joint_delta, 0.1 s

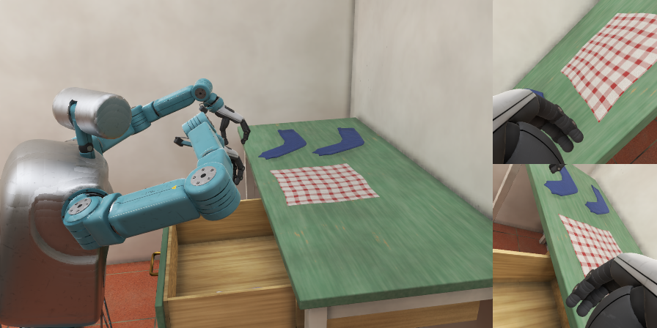R joints 133 40 -85 118 83 -78 58, 539 -86 924, 0 0 -100, 91 42 0, 46, tips 15 16 125, 21 77 126, 4 77 125. L joints 119 43 -73 77 81 -76 15, 710 252 924, 0 0 -100, -95 33 0, 47, tips 15 -16 124, 21 -78 125, 4 -77 126. Torso joints 81. Base. Camera 121 -1186 1451, 37 85 -37, 91 -42 -4

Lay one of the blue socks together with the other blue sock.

R500500500499500500499500t500500500i500500500m500500501 L500500500499500500500499t500500500i500500500m500501500 B518558483
